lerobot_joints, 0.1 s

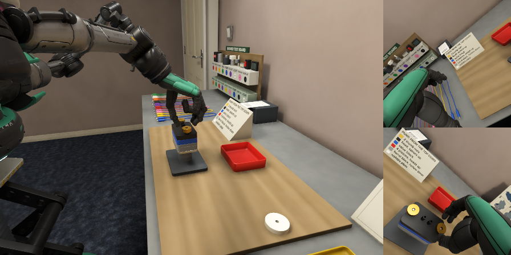R joints 126 29 -102 102 73 -72 74, 566 -14 962, 1 0 -100, 100 8 1, 29, tips 15 24 124, 24 69 125, 6 69 125, -10 40 63, -21 40 56. L joints 97 78 -50 116 82 -92 35, 489 325 1067, 0 0 -100, -100 0 0, 96, tips 15 12 123, 21 -106 124, 4 -106 125, -12 -107 122, -28 -104 102. Torso joints 166. Camera 472 -537 1165, 19 90 -39, 98 -22 -3
{"right_j1.pos": 126.0, "right_j2.pos": 28.7, "right_j3.pos": -102.3, "right_j4.pos": 102.4, "right_j5.pos": 73.2, "right_j6.pos": -72.0, "right_j7.pos": 73.7, "right_grip.pos": 31, "right_thumb_x.pos": 15.0, "right_thumb_y.pos": 24.4, "right_thumb_z.pos": 124.1, "right_index_x.pos": 23.7, "right_index_y.pos": 68.7, "right_index_z.pos": 125.0, "right_middle_x.pos": 6.4, "right_middle_y.pos": 68.8, "right_middle_z.pos": 125.3, "right_ring_x.pos": -9.8, "right_ring_y.pos": 40.1, "right_ring_z.pos": 63.1, "right_little_x.pos": -21.5, "right_little_y.pos": 40.0, "right_little_z.pos": 55.8, "left_j1.pos": 97.5, "left_j2.pos": 78.2, "left_j3.pos": -50.3, "left_j4.pos": 115.7, "left_j5.pos": 81.9, "left_j6.pos": -91.5, "left_j7.pos": 34.6, "left_grip.pos": 100, "left_thumb_x.pos": 15.1, "left_thumb_y.pos": 12.0, "left_thumb_z.pos": 123.1, "left_index_x.pos": 21.1, "left_index_y.pos": -105.7, "left_index_z.pos": 124.2, "left_middle_x.pos": 4.0, "left_middle_y.pos": -106.2, "left_middle_z.pos": 125.3, "left_ring_x.pos": -12.5, "left_ring_y.pos": -106.9, "left_ring_z.pos": 121.5, "left_little_x.pos": -28.1, "left_little_y.pos": -104.4, "left_little_z.pos": 102.2, "t1.pos": 166.4}

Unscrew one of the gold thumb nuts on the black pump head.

{"right_j1.pos": 126.6, "right_j2.pos": 23.3, "right_j3.pos": -103.0, "right_j4.pos": 99.1, "right_j5.pos": 73.3, "right_j6.pos": -81.1, "right_j7.pos": 88.7, "right_grip.pos": 15, "right_thumb_x.pos": 15.0, "right_thumb_y.pos": 33.0, "right_thumb_z.pos": 124.2, "right_index_x.pos": 23.7, "right_index_y.pos": 61.1, "right_index_z.pos": 125.0, "right_middle_x.pos": 6.3, "right_middle_y.pos": 60.6, "right_middle_z.pos": 125.3, "right_ring_x.pos": -9.8, "right_ring_y.pos": 40.0, "right_ring_z.pos": 66.1, "right_little_x.pos": -21.5, "right_little_y.pos": 38.8, "right_little_z.pos": 59.8, "left_j1.pos": 97.4, "left_j2.pos": 78.3, "left_j3.pos": -50.3, "left_j4.pos": 115.7, "left_j5.pos": 82.0, "left_j6.pos": -91.3, "left_j7.pos": 34.4, "left_grip.pos": 100, "left_thumb_x.pos": 15.1, "left_thumb_y.pos": 12.0, "left_thumb_z.pos": 123.1, "left_index_x.pos": 21.1, "left_index_y.pos": -105.7, "left_index_z.pos": 124.2, "left_middle_x.pos": 4.0, "left_middle_y.pos": -106.2, "left_middle_z.pos": 125.3, "left_ring_x.pos": -12.5, "left_ring_y.pos": -106.9, "left_ring_z.pos": 121.5, "left_little_x.pos": -28.1, "left_little_y.pos": -104.4, "left_little_z.pos": 102.2, "t1.pos": 166.6}
